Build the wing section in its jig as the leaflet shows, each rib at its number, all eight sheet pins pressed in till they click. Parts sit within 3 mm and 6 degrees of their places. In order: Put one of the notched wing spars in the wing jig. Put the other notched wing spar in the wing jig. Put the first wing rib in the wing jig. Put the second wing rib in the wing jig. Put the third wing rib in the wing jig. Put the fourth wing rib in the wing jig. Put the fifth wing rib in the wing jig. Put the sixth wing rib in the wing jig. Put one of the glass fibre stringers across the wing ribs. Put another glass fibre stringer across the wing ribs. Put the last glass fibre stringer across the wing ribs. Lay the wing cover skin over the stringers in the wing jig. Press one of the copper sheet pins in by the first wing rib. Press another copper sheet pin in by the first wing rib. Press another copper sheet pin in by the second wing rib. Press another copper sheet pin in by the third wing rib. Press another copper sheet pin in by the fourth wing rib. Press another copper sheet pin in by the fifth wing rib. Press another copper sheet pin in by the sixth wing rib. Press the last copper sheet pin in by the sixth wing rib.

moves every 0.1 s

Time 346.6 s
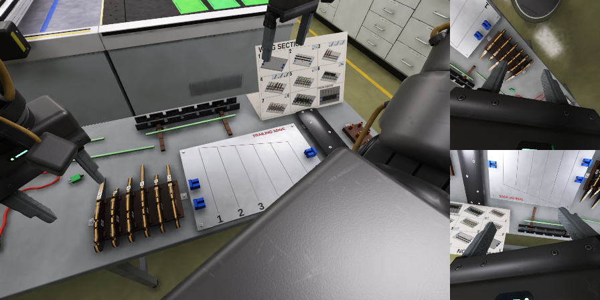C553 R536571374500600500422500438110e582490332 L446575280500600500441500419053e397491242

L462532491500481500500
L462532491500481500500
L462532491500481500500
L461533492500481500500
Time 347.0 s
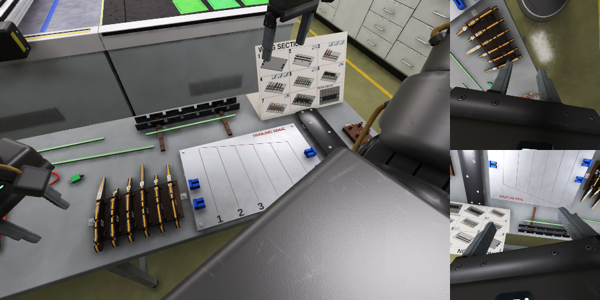C553 R536571374500600500422500438110e582490332 L429589276500600500466500406044e382501239

L461532492500481501500e474523488
L462532491500481501500e475523486
L463531490500481500500e475524483
L462531489500481500500
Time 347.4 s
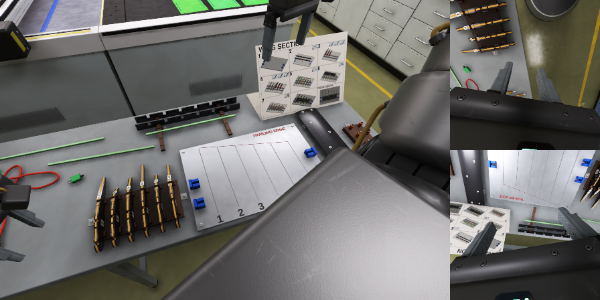C553 R536571374500600500422500438110e582490332 L414602273501600500493500400044e371512233

L460530487500480501500
L459528485501481501500
L459526483501481500500
L460524479500481500500
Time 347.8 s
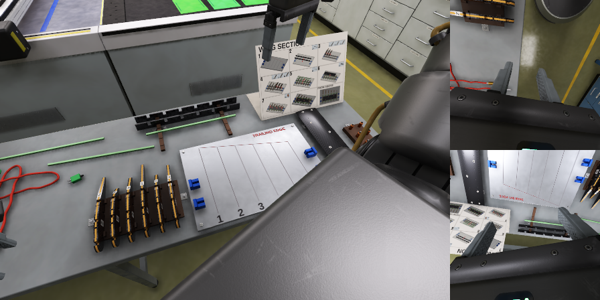C553 R536571374500600500422500438110e582490332 L397615267501600500521500402044e361523222

L459522476500480501500
L458521473500480501500e485517461
L458518470500481500500e487515456
L458515467500482500500e490515454
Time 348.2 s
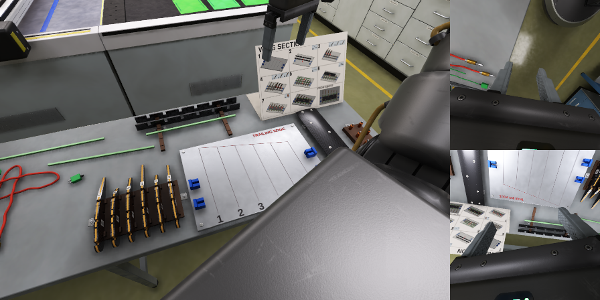C553 R536571374500600500422500438110e582490332 L379624256501600500548500412044e354531206

L457513464500482501500e492515451
L458511462500482501500e496513452
L461508461500483500500
L461506460500484500500
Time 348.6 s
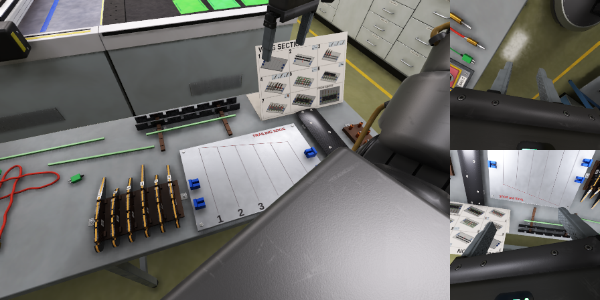C553 R536571374500600500422500438110e582490332 L362628241501600500569500428044e352537185

L461504459500484501500
L461505459500484501500
L461505459500484501500
L461505458500484500500
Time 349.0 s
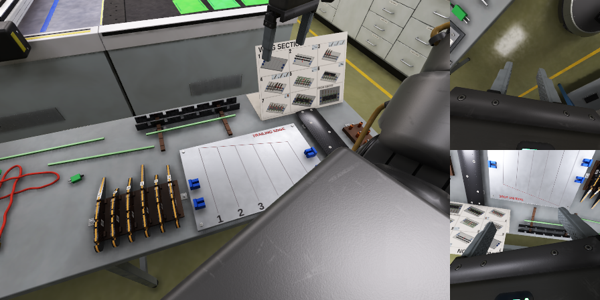C553 R536571374500600500422500438110e582490332 L345630224500600501584500445044e354543167

L461505459499484500500e508507472
L461506459499484500500e507506478
L460505460500484501500e506507483
L461505461500483501500
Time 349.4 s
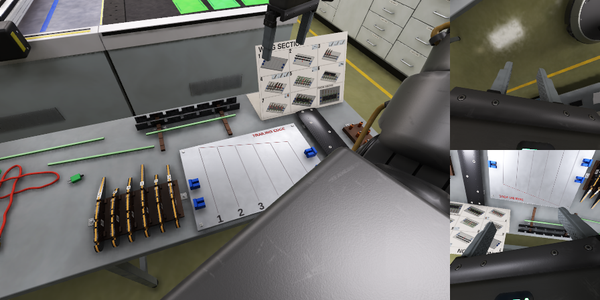C553 R536571374500600500422500438110e582490332 L329633206501600500594499466044e357546157

L458508465500482501500
L456512470499482501500
L454516478499482501500
L455518486499482501500
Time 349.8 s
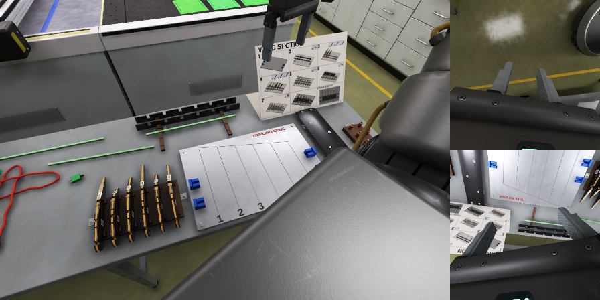C553 R536571374500600500422500438110e582490332 L311638193501600500600499492044e356548159

L461517492500484501500
L470513495500488501500
L484507498500494501500
L494502500
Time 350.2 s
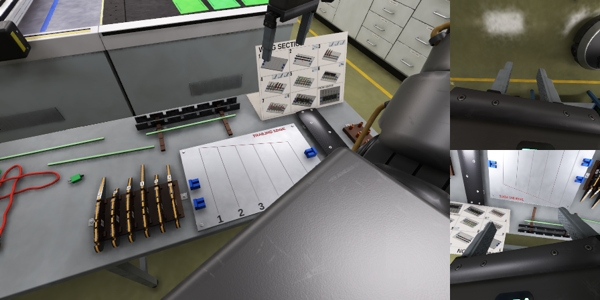C553 R536571374500600500422500438110e583490332 L299643190501600500599499510044e353552171

hold
hold
hold
hold
